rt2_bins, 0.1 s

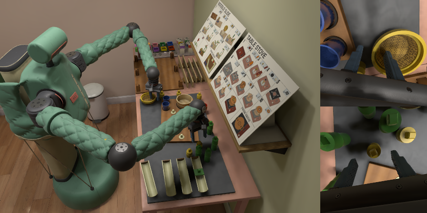R 894 -180 94, 10 -17 -98, -86 -50 0, 70. L 605 219 63, 0 0 -100, -94 34 0, 44. Camera 769 -1113 1155, -7 75 -66, 100 6 -4

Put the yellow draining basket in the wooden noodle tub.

0 128 128 128 128 128 128 93 128 128 127 128 128 128 153
